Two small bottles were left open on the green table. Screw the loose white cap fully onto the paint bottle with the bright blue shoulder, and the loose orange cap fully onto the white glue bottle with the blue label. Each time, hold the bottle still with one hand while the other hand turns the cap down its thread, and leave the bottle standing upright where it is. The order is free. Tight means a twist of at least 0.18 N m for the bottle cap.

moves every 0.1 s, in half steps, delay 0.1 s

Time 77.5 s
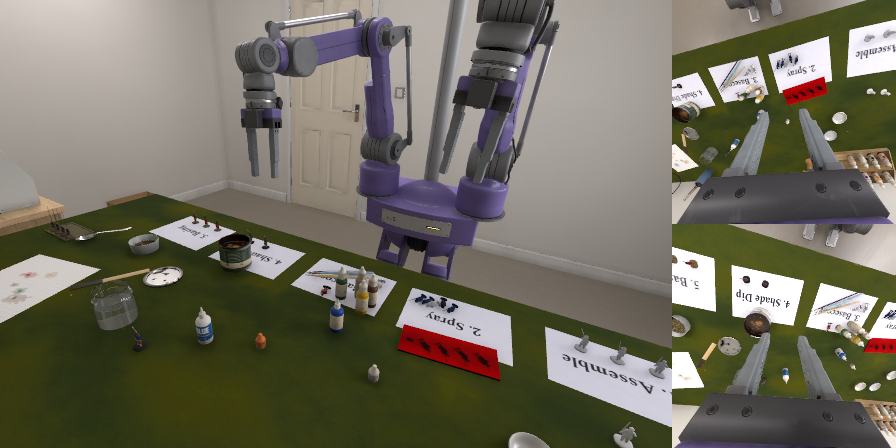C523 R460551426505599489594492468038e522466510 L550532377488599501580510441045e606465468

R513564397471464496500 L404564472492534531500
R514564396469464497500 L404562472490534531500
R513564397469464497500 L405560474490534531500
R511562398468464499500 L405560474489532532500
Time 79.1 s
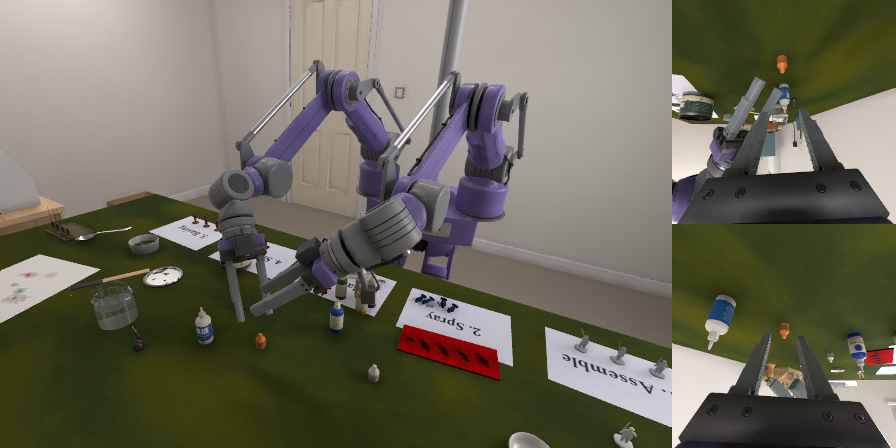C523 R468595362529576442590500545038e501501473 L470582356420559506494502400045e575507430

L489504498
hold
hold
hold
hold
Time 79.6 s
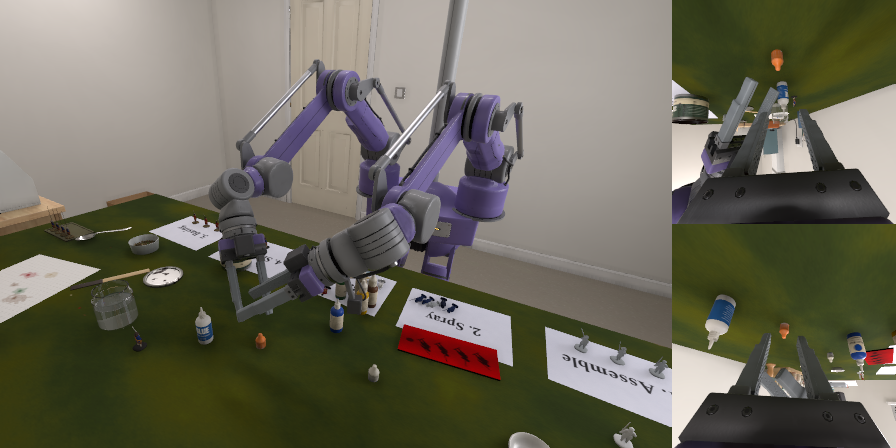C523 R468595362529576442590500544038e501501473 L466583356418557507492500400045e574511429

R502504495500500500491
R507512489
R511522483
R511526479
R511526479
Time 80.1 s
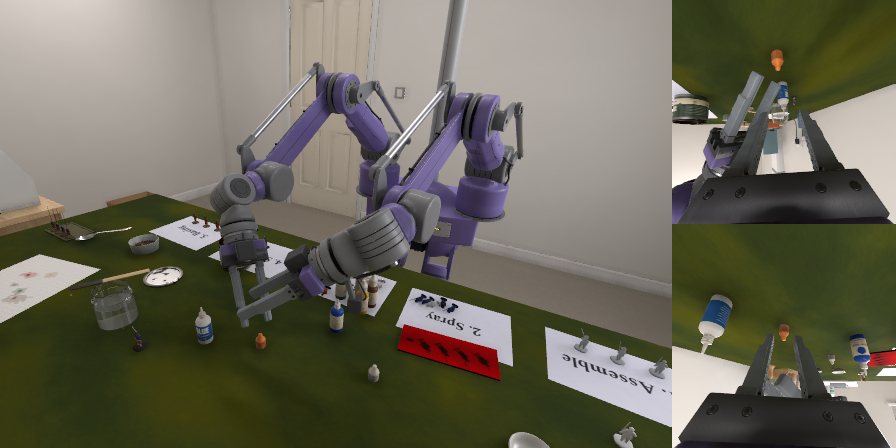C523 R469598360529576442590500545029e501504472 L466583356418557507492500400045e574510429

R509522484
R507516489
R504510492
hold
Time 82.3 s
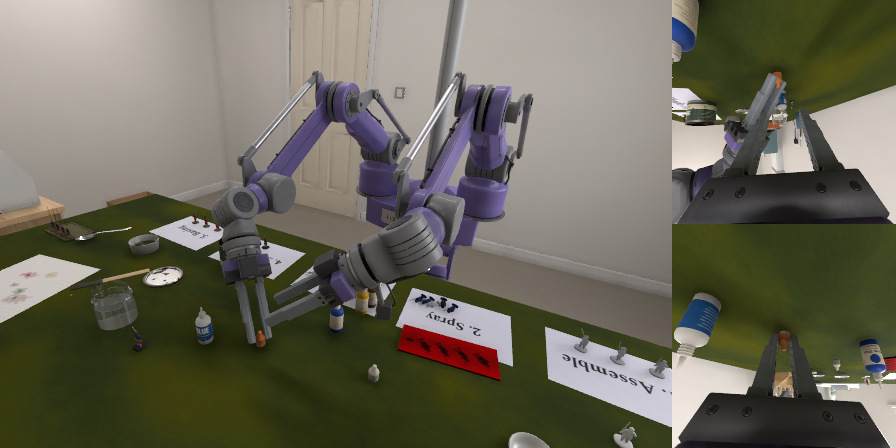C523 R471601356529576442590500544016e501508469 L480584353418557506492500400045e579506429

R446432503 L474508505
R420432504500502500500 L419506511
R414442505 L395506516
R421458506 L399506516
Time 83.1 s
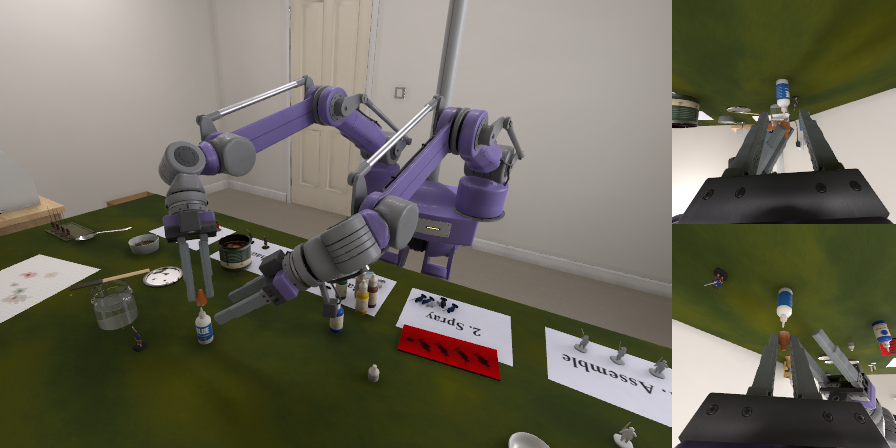C523 R446583358528576442590500543016e493511473 L456587357418557507492501400045e569518429

R500502500
hold
hold
L500500500
hold
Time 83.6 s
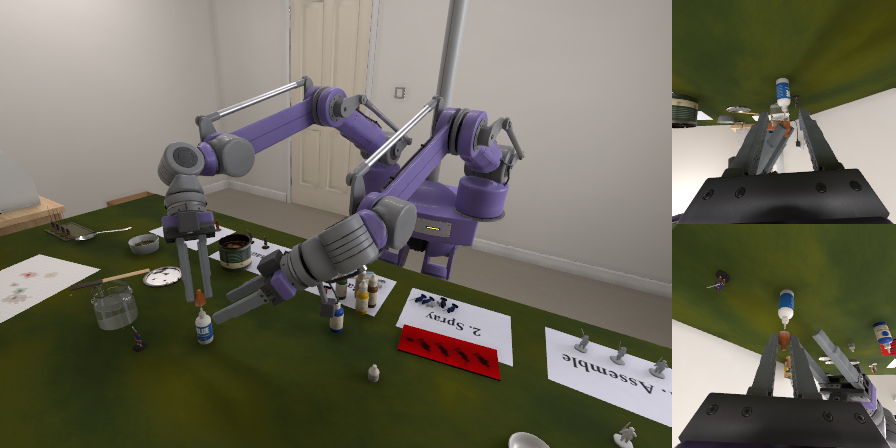C523 R446583358528576442590500543016e492512473 L456587358418557507492500400045e568518429

hold
L494508500
L487518500
L477532500
L468544501
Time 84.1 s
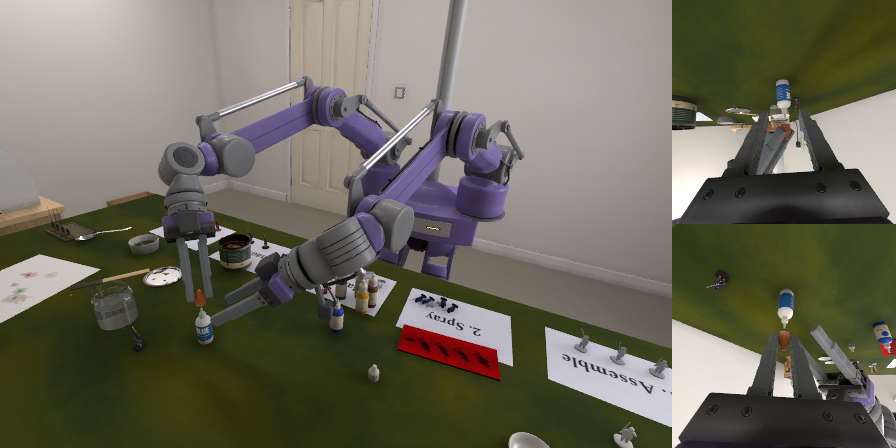C523 R446583358528576442590500543016e492512473 L454589358418557507492500400045e568521429

L465546503
L467540504
L473530502
L479522501
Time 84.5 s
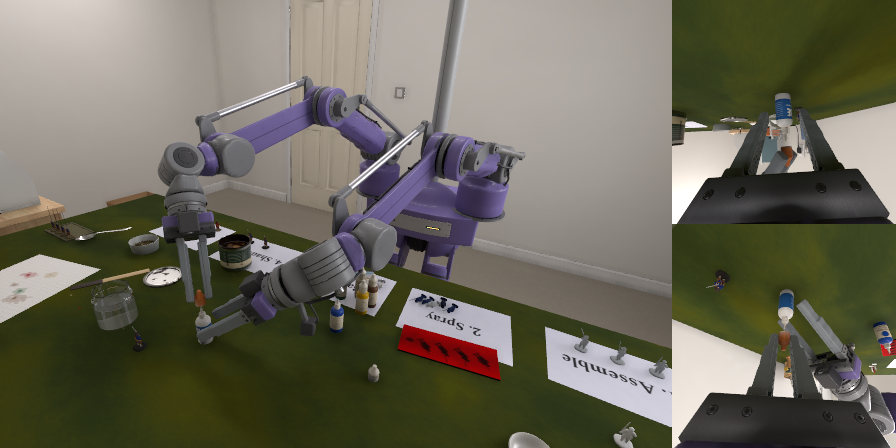C523 R446583358528577442590500543016e492511473 L447598358418557507492501400045e563533429

L485514501
L490510502
hold
hold
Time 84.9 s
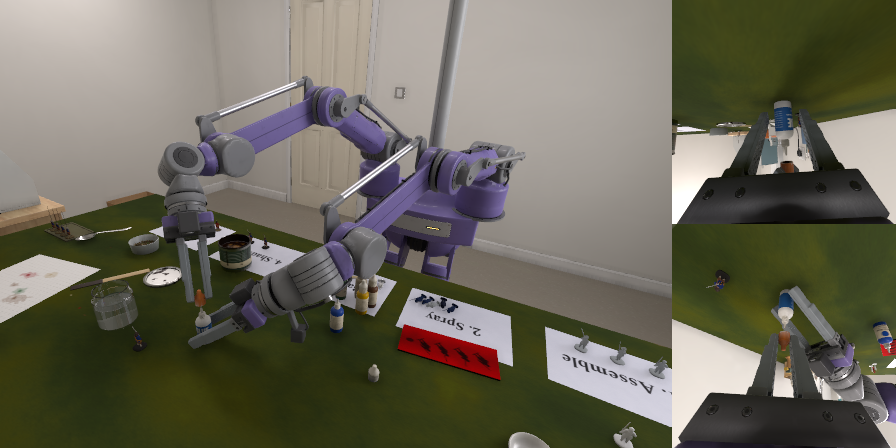C523 R446583358528576442590500543016e492511473 L443602359418557507492500400045e562541429

hold
hold
hold
L499500498500500500460
L500500500500500500460
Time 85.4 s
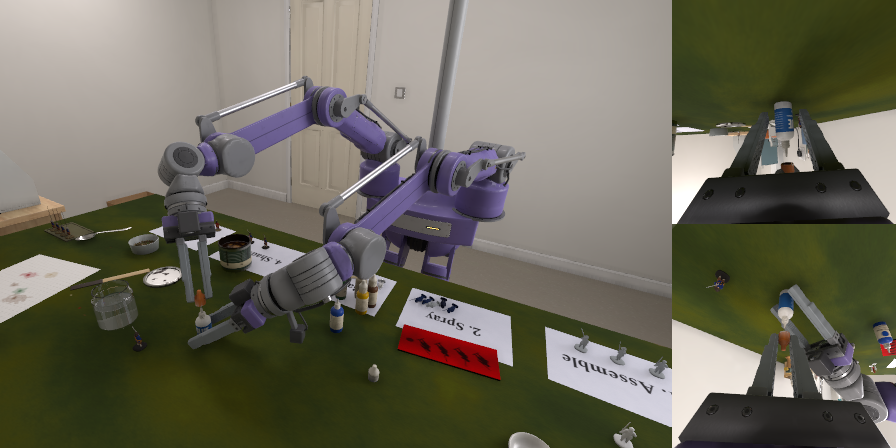C523 R446583358528576442590500543016e492512473 L443602359418557507492500400045e562541429

L500500500500500500460
L500500500500500500465
hold
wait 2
R499504498
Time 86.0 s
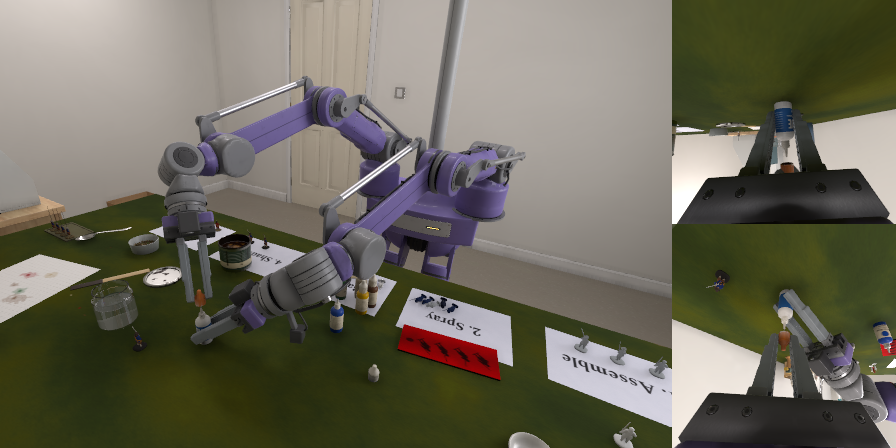C523 R446583358528576442590500543016e492512473 L443602358418557507492500400024e562541429

R499510498
R500516500
R500518500
R500518500
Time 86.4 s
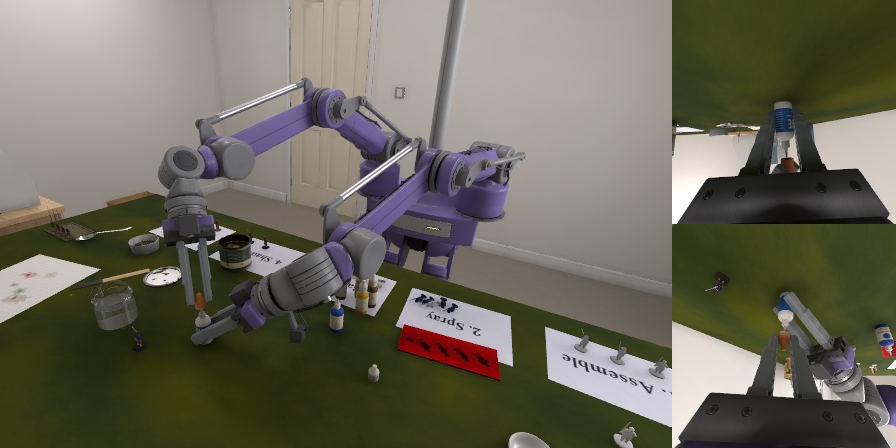C523 R446585358528576442590500543016e492513472 L443602358418557507492500400024e562541429

R500518500
R500514500
R500510500
R500506500
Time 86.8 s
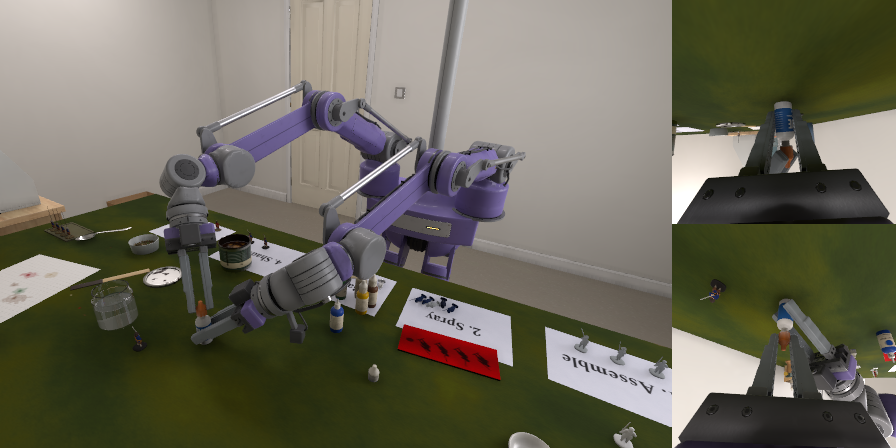C523 R446589358528576442590500543016e492514472 L443602358418557507492500400024e562541429

R500504500500504500500
R499502498502510499500
R499502498502522499500
R499502498500534500500
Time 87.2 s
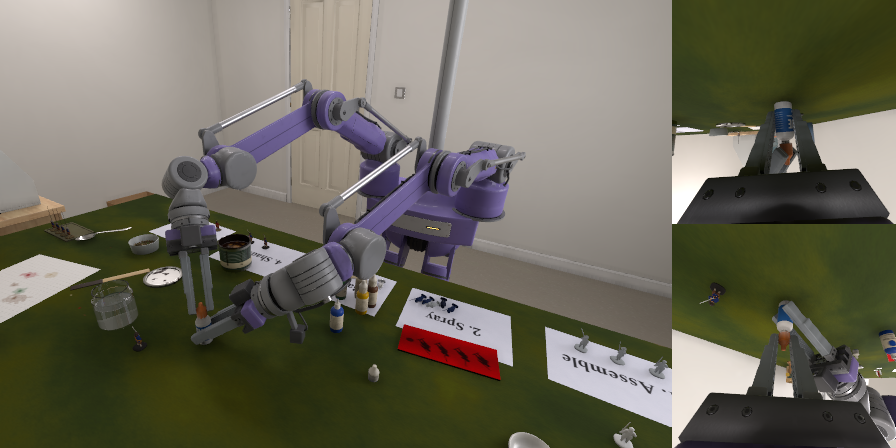C523 R446590358526577441592500540016e492513472 L443602358418557507492500400024e562541429

R500502500500542500500
R500502500500544500500
R497502499500544500500
R497502499502544499500
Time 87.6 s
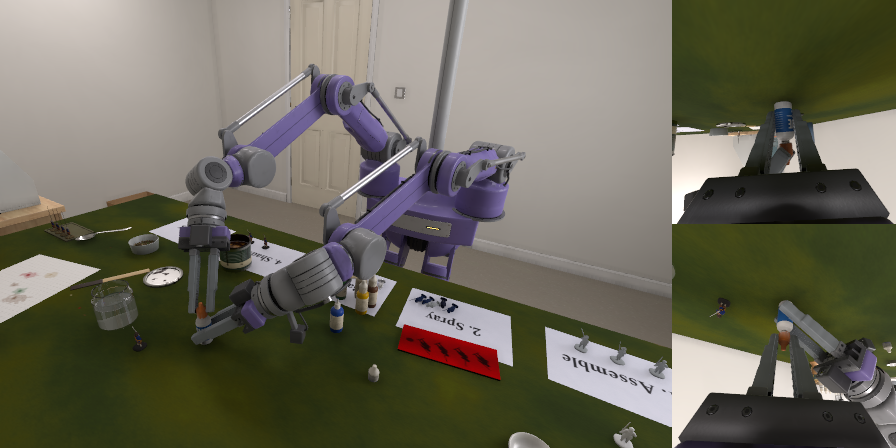C523 R446590358507576436599500511016e498503474 L443602359418557507492500400024e562541429

R497502499502546499500
R497502499500546500500
R499502498500544500500
R500502500500542500500
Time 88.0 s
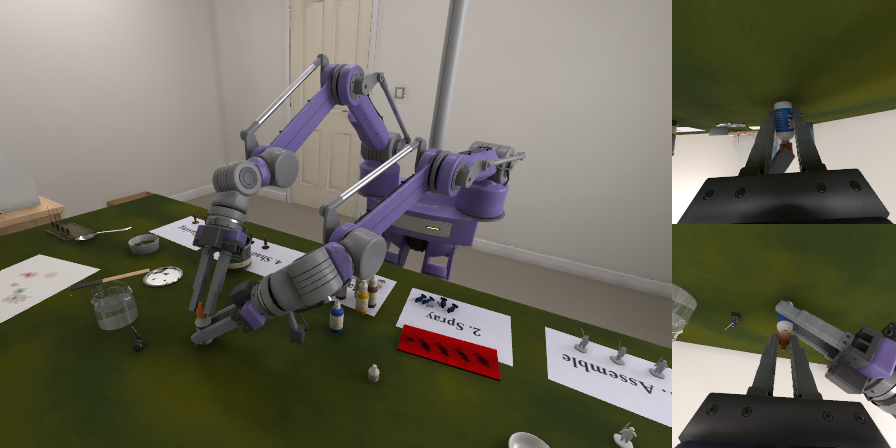C523 R446590358485577438597500476016e504497474 L443602359418557507492501400024e562541429

R500502500500536500500
R499502498499526498500
R497502499499514498500
L498500501
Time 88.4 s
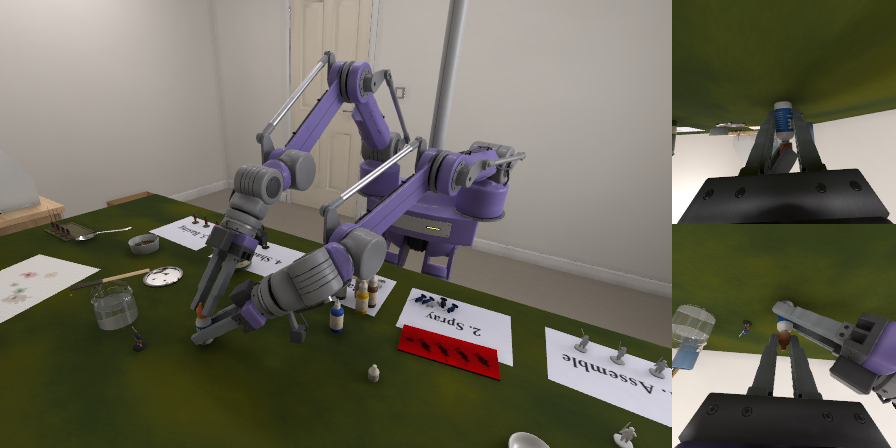C523 R445590358468576444587500451016e508496473 L443602358418557507492500400024e562541429

R500502500
hold
hold
R500502500502500499510
R500502500502500499504
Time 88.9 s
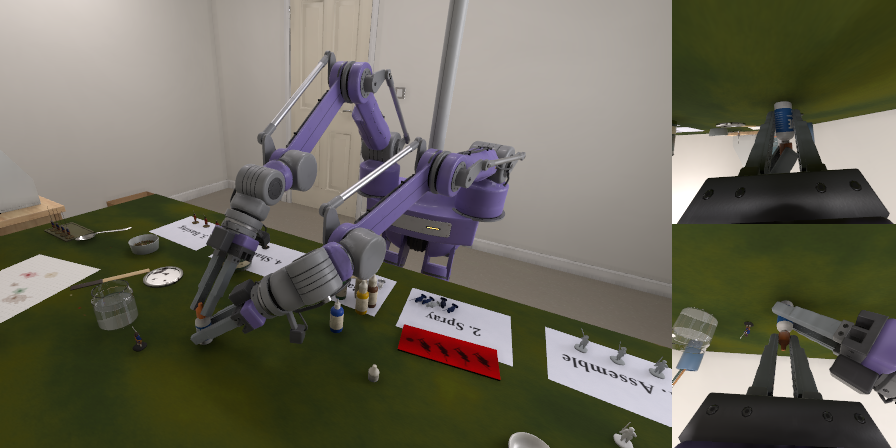C523 R445590358467576444586500449016e508496473 L443602358418557507492500400024e562541429

hold
hold
R503500503500492500500
R505500509500480500500
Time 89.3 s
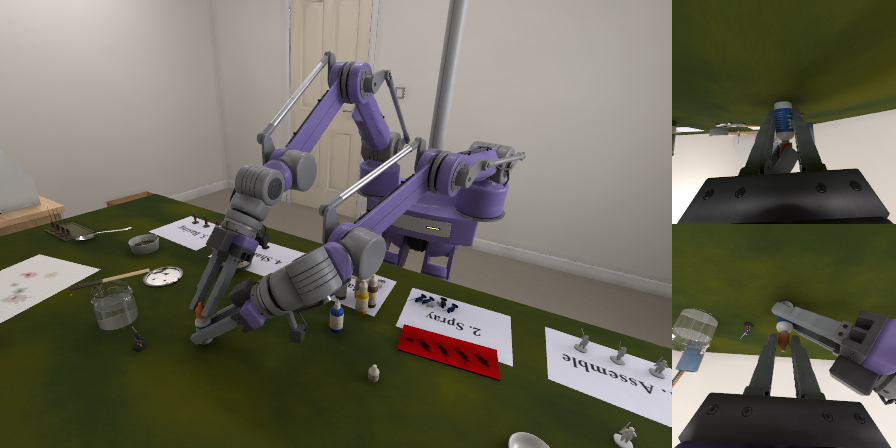C523 R445590358468577444587500450020e508496473 L443602359418557507492500400024e562541429

R502502512500472500500
R497502514500468500500
R493502503500468500500
R493500481500468500500
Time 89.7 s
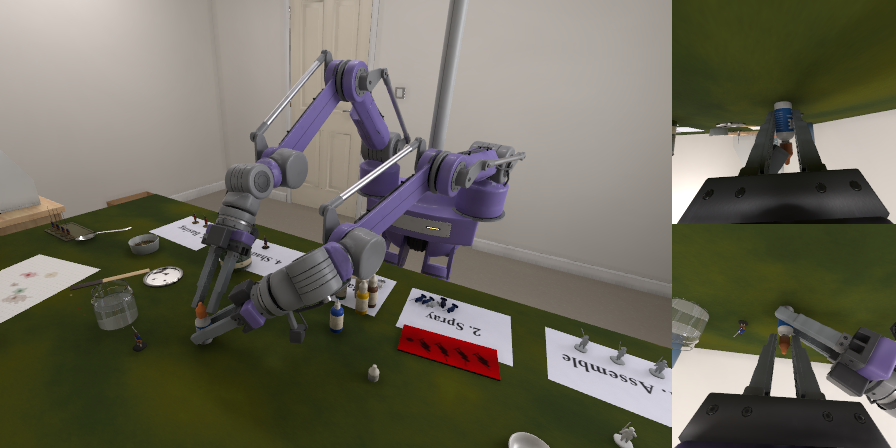C523 R446590360480577439595500470020e506495475 L443602359418557507492500400024e562541429

R492500469500468500500
R497502465499468498500
R503500473499476498500
R510500486
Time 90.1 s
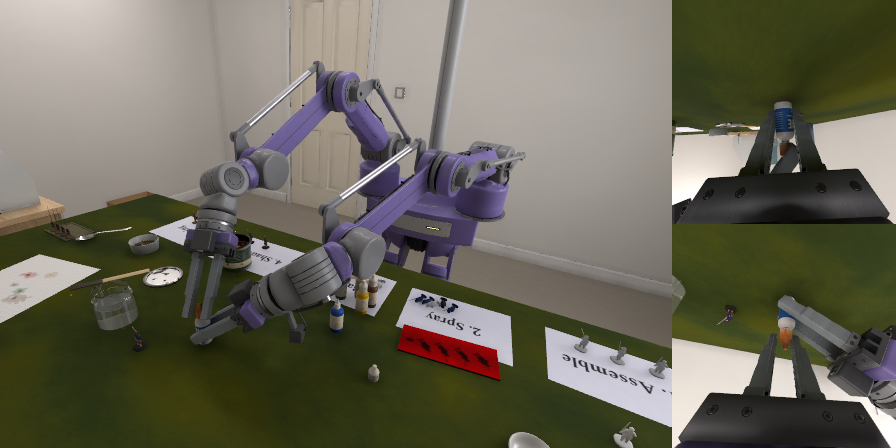C523 R445590354496577436600499493020e501502473 L443602358418557507492500400024e562541429

R512500504
R510500522
R504500533500500500500
R504500535
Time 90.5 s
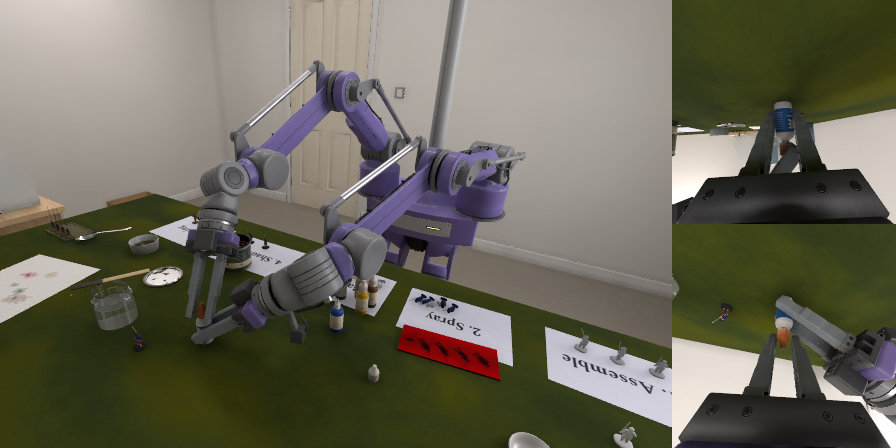C523 R446590356497577436600500495021e500502473 L444602359418557507492500400024e562540429

R500500528
R492500514
R489500498
R492502479
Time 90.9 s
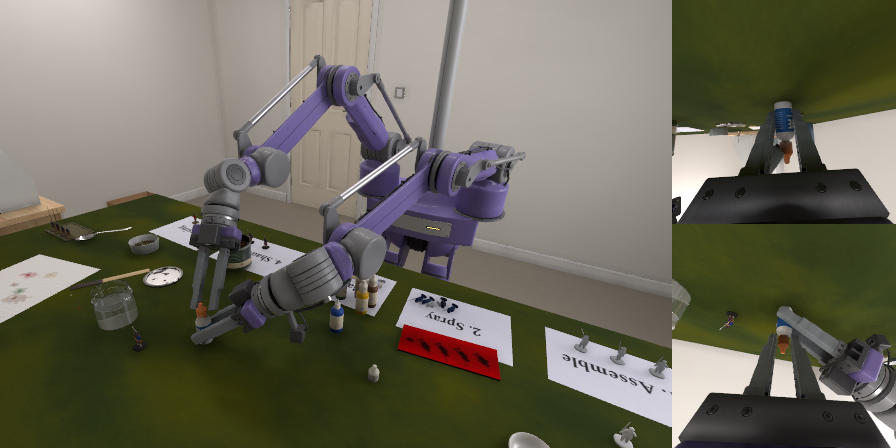C523 R445590360497577436600500495020e501499476 L443602359418557507492500400024e562541429

R496500467
R497500465
R501500474
R508500486
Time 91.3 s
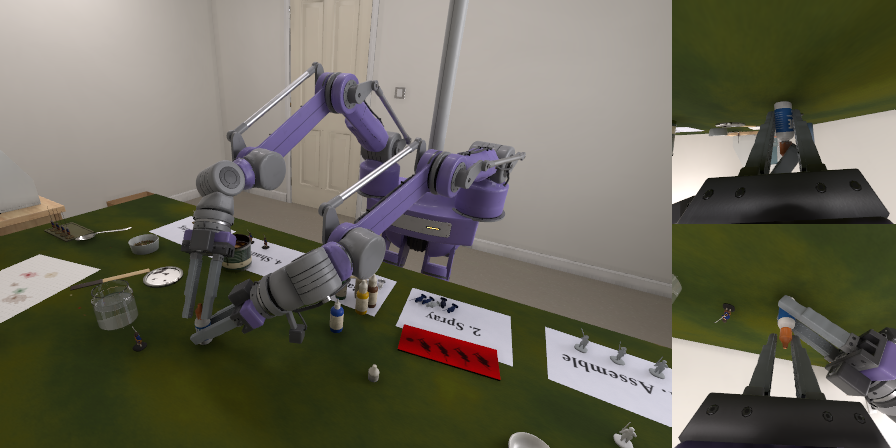C523 R445590354498577436600499496020e500503473 L443602358418557507492500400024e562542429

R512500504
R510500520
R504500533
R505500537
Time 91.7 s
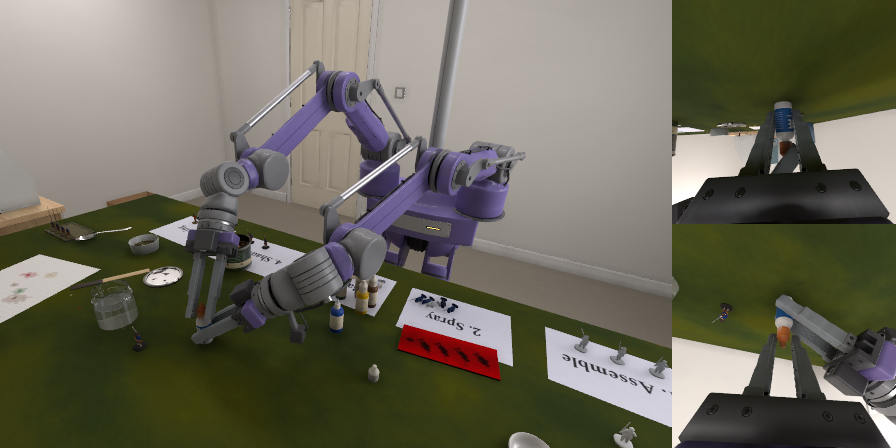C523 R446590356497576436600500495021e500502473 L443602359418557507492500400024e562540429

R500500528
R492500514
R489500498
R492502479
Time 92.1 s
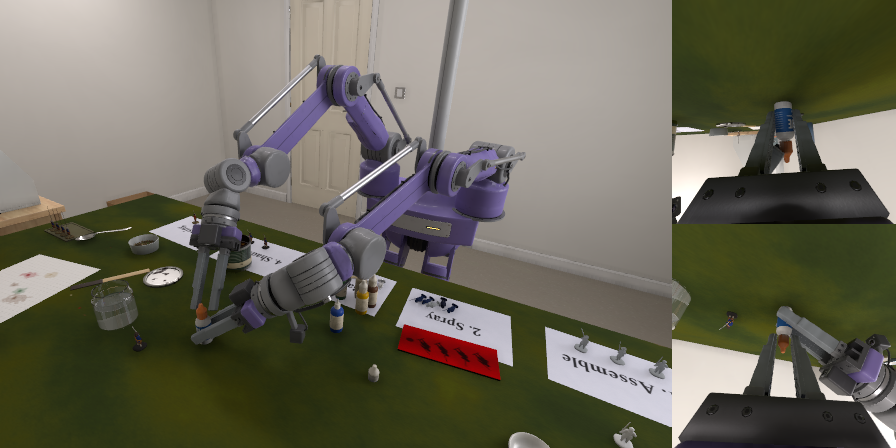C523 R445590360497577436600500495020e501499476 L443602359418557507492500400024e562541429

R496502467
R497500465
R501500474
R508500488
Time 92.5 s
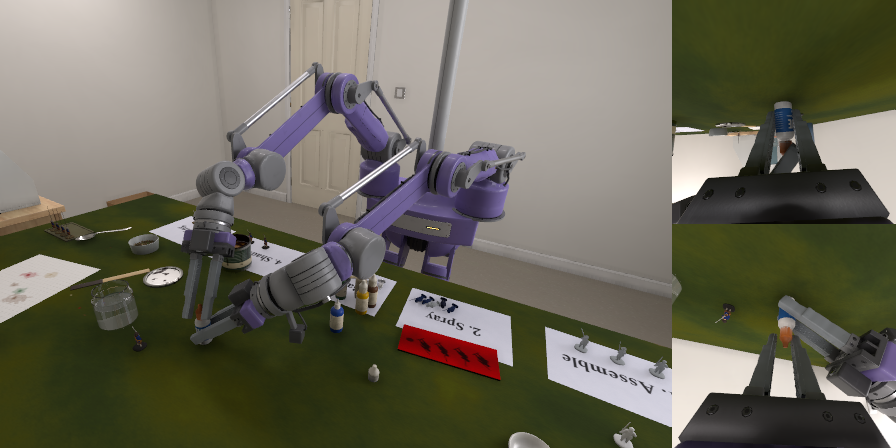C523 R445590354498577436600499495020e500503473 L443602358418557507492500400024e562542429

R514500503498492501500
R510498520498480501500
R502500533500472500500
R500500539502468499500
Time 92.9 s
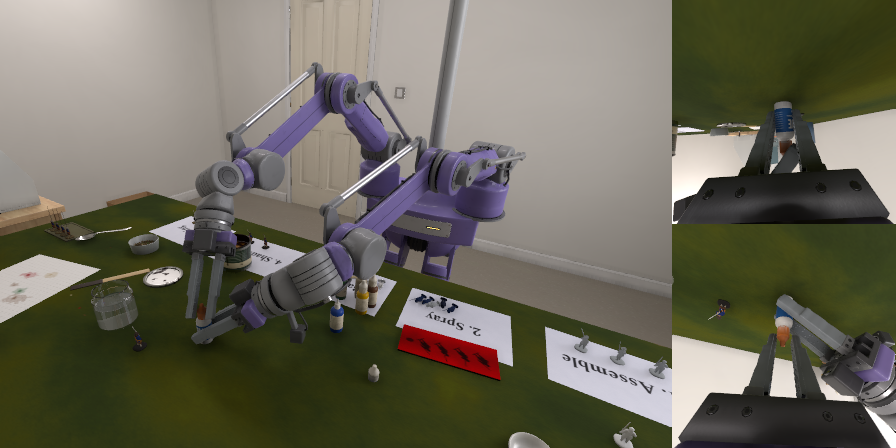C523 R446590356503576435600500505021e499503473 L443602359418557507492500400024e562541429

R497500525502466499500
R495502504502468499500
R498502490500468500500
R500500489499468498500
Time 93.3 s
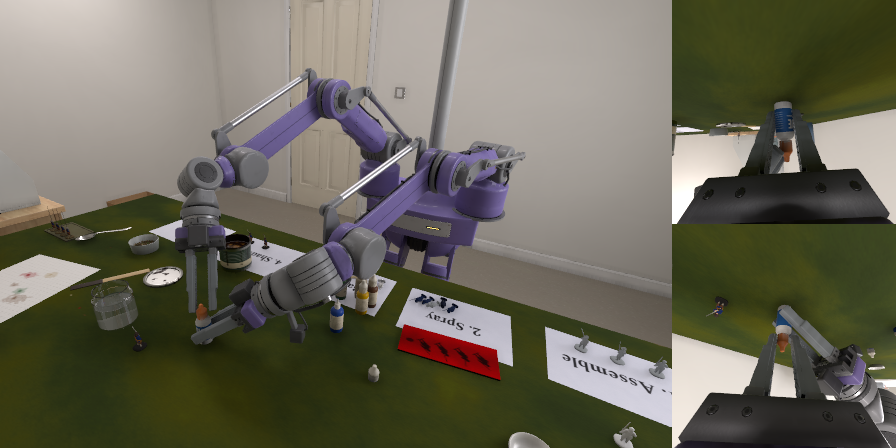C523 R446591359519577439596500530020e495507474 L443602358418557507492500400024e562541429

R502500493499476498500
hold
hold
R500500500500500500500
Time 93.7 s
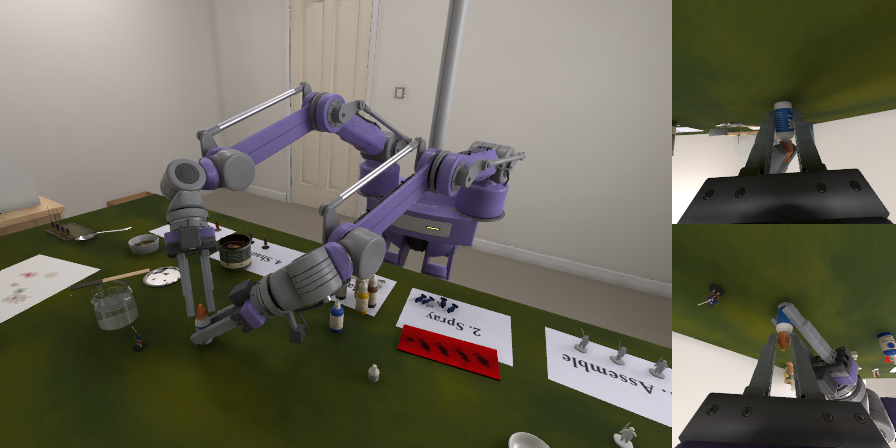C523 R446591358528577442590500543020e491515472 L443602359418557507492500400024e562541429

hold
R500500500500500500480
R500500500
hold
hold
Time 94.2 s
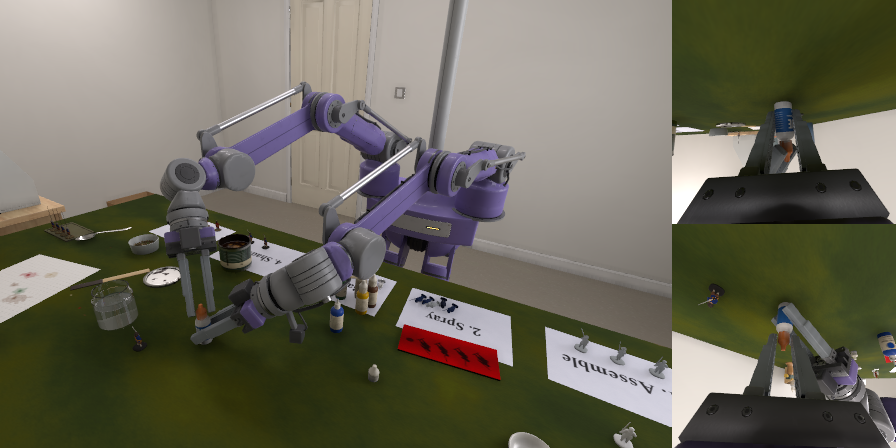C523 R446591358528577442590500543017e491515472 L443602359418557507492500400024e562541429

hold
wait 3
R500500500500504500500
R500502500500510500500
R500502500500522500500
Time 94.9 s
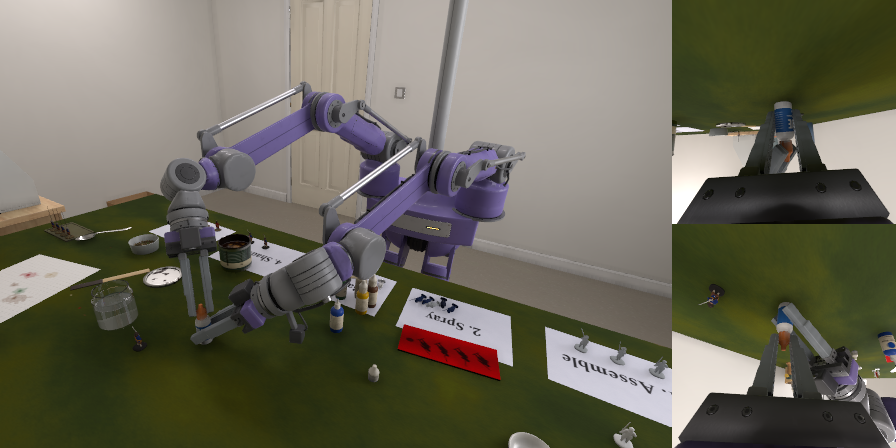C523 R446591358527577442591499542016e492515472 L443602359418557507492500400024e562541429

R500502500500536500500
R500502500500544500500
R499502498500546500500
R499502498502548499500
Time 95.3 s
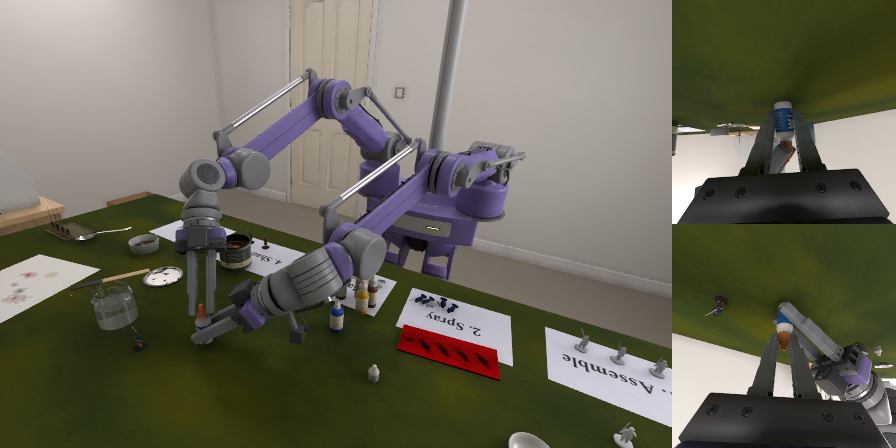C523 R446591358512576437598500519016e496505474 L443602359418557507491500400024e562542429

R497502499502548499500
R498502501500546500500
R498502501500546500500
R500502500501540497500
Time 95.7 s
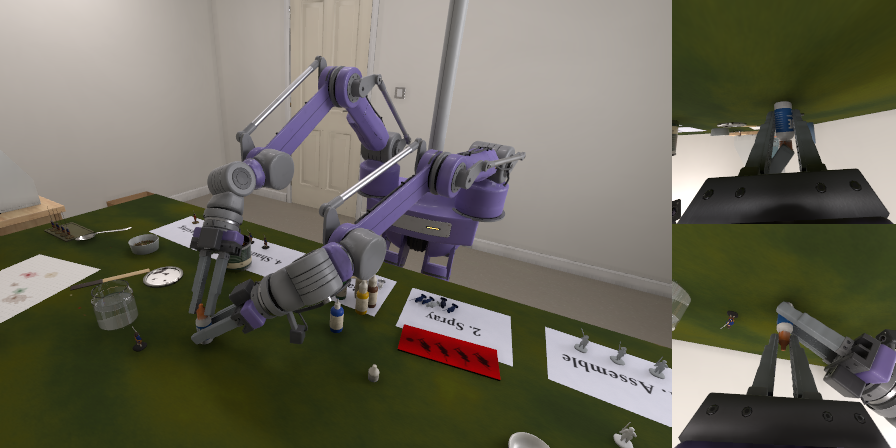C523 R446591358489576436599501484016e502499474 L443602359418557508491500400024e562542429

R500502500501530497500
R500502500501518497500
hold
R500502500500504500500
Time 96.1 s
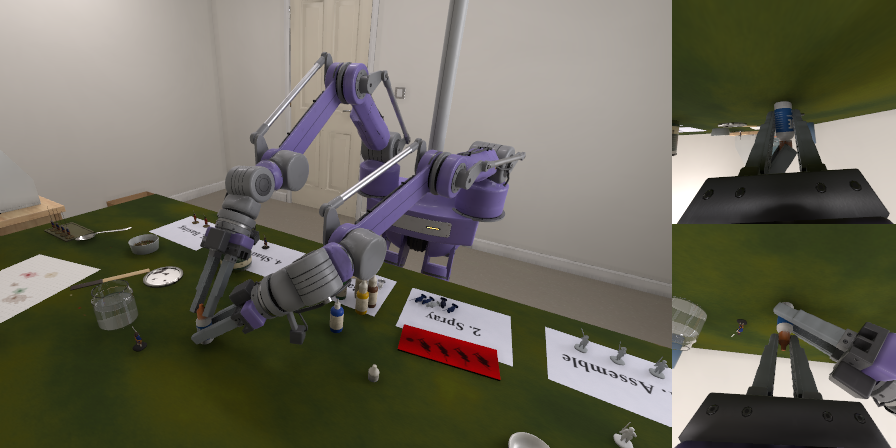C523 R445591358476577440593500463016e506497474 L443602359418557508491500400024e562542429

hold
hold
R500502500502502499514 L497500499500496500514
hold
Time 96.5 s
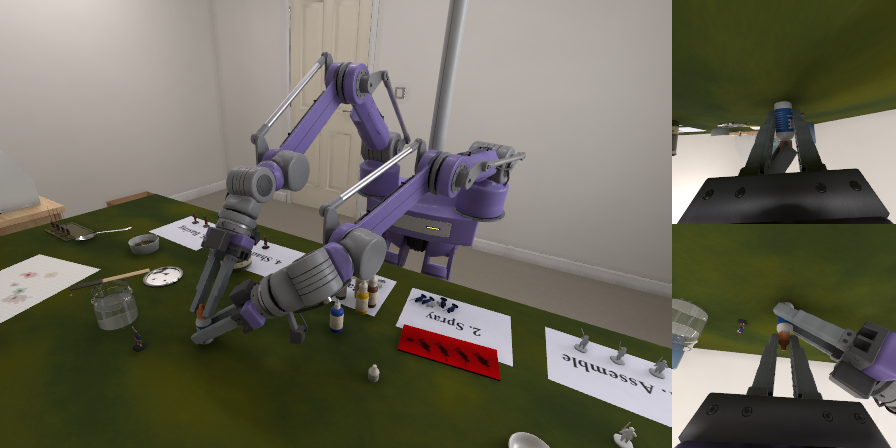C523 R445591358476576440593500463016e506497474 L443602359418557508491500400024e562542429

hold
hold
hold
hold
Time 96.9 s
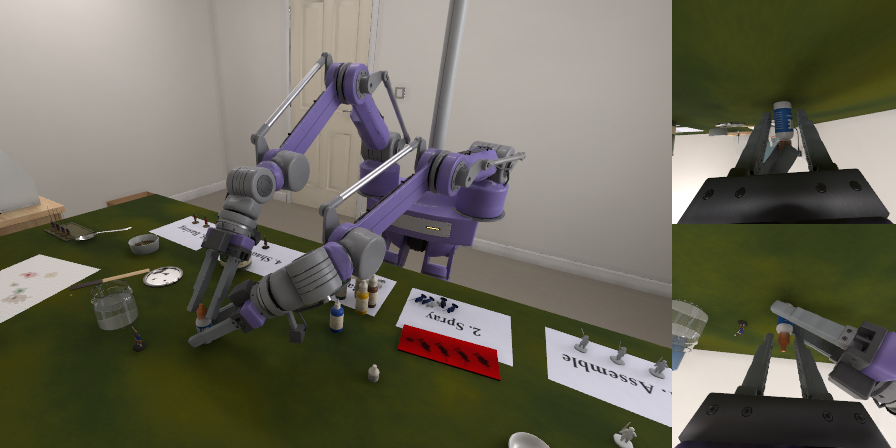C523 R445591358475577441592500462030e506497473 L443602359418557507492500400038e562541429

hold
hold
R500496500 L504496499
R501488502 L510490498
R506474511498496501500 L523478498
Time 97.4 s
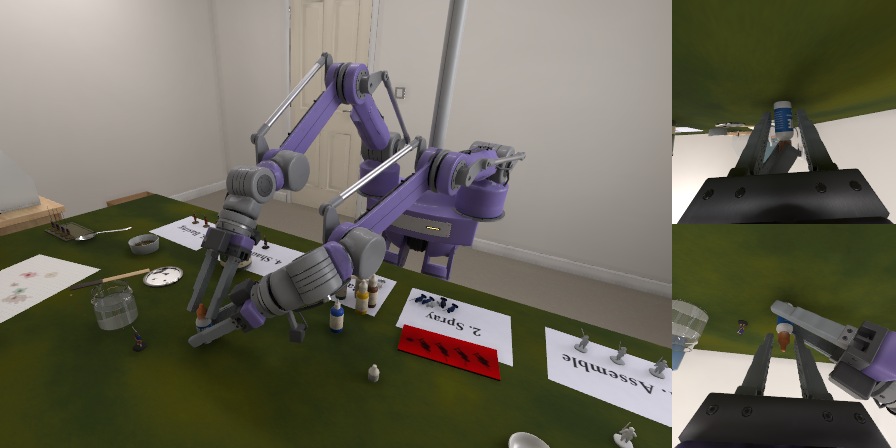C523 R445591358475577441592500462030e506497473 L443602358418557506492500400038e562540429

R513462523496490501500 L538460499
R526464548494474500500 L552444496499496498500
R545478575492450501500 L559438493499488496500
R562488586487434500500 L562452488501470491500
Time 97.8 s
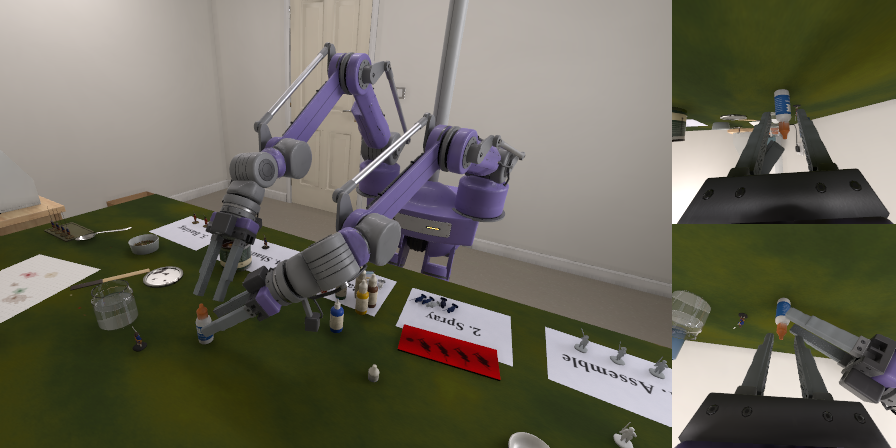C523 R449584363481575437596500471030e508489479 L451593358418558505494500400038e566525429

R580490581485428499500 L561478479503448486500
R596490558487430499500 L561496475504436483500
R612492526488436496500 L563500474504430483500
R618496502490446495500 L567500475506426483500
